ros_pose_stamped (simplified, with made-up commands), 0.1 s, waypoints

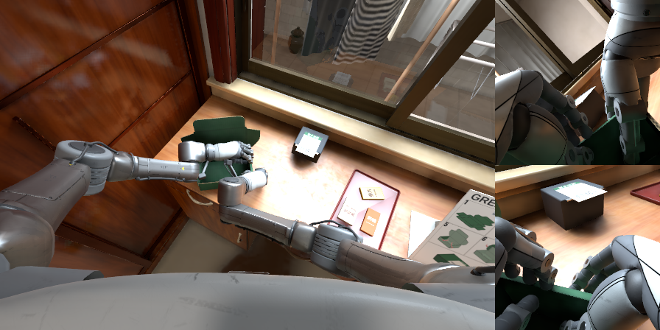R 571 -1 30, 59 17 -79, 22 -98 -5, 26, tips 15 29 134, 25 72 135, 6 71 135, -12 72 132. L 605 20 71, 21 -57 -80, -11 80 -60, 7, tips 16 -38 134, 27 -61 135, 8 -62 136, -11 -63 131. Base. Head 2 58. Camera 119 2 816, 53 2 -85, 4 -100 0
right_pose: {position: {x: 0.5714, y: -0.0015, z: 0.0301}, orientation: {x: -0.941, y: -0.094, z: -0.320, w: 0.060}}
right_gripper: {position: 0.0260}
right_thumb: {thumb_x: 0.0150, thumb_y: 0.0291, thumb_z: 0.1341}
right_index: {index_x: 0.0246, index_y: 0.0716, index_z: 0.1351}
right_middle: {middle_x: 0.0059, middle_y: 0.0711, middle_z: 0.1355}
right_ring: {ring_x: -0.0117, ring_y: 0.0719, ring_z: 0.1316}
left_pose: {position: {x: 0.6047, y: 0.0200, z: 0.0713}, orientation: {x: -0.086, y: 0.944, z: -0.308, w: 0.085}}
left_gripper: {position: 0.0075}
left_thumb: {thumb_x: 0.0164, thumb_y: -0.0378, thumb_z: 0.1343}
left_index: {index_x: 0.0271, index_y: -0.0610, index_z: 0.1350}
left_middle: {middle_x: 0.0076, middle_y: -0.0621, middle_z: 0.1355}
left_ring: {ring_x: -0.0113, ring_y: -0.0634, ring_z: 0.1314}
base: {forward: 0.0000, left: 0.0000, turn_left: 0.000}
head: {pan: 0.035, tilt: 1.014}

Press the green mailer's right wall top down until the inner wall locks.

right_pose: {position: {x: 0.5726, y: -0.0009, z: 0.0284}, orientation: {x: -0.942, y: -0.095, z: -0.317, w: 0.062}}
right_gripper: {position: 0.0258}
right_thumb: {thumb_x: 0.0150, thumb_y: 0.0298, thumb_z: 0.1341}
right_index: {index_x: 0.0247, index_y: 0.0719, index_z: 0.1352}
right_middle: {middle_x: 0.0059, middle_y: 0.0713, middle_z: 0.1356}
right_ring: {ring_x: -0.0117, ring_y: 0.0720, ring_z: 0.1317}
left_pose: {position: {x: 0.6029, y: 0.0227, z: 0.0699}, orientation: {x: -0.086, y: 0.949, z: -0.293, w: 0.084}}
left_gripper: {position: 0.0000}
left_thumb: {thumb_x: 0.0165, thumb_y: -0.0384, thumb_z: 0.1349}
left_index: {index_x: 0.0218, index_y: -0.0455, index_z: 0.1288}
left_middle: {middle_x: 0.0061, middle_y: -0.0485, middle_z: 0.1294}
left_ring: {ring_x: -0.0114, ring_y: -0.0632, ring_z: 0.1313}
base: {forward: 0.0000, left: 0.0001, turn_left: 0.000}
head: {pan: 0.032, tilt: 1.012}
